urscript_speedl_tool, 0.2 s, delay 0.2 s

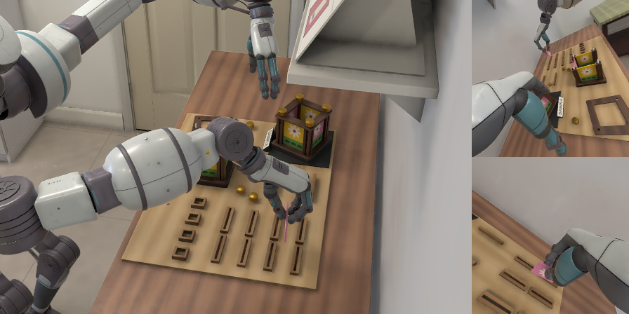R 118 995 1048, 6 100 0, 99 -6 -11, 0, tips 21 48 152, 34 67 154, 8 67 154. L 70 948 1538, -1 100 -2, -28 1 96, 119, tips 21 14 152, 30 -130 154, 6 -130 154. Base. Camera 1114, 0 62 78, 100 0 0

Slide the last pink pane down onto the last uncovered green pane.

speedl(in_tool([0.160, -0.155, -0.081, -0.02, 0.00, 0.03]), a=5) # right
rq_move(255) # right
set_thumb([0.000, 0.000, 0.000]) # right
set_index([0.000, 0.000, 0.000]) # right
set_middle([0.000, 0.000, 0.000]) # right
speedl(in_tool([0.000, 0.000, 0.000, 0.00, 0.00, 0.00]), a=5) # left
rq_move(0) # left
set_thumb([0.000, 0.000, 0.000]) # left
set_index([0.000, 0.000, 0.000]) # left
set_middle([0.000, 0.000, 0.000]) # left
set_base([0.000, 0.000, 0.00])
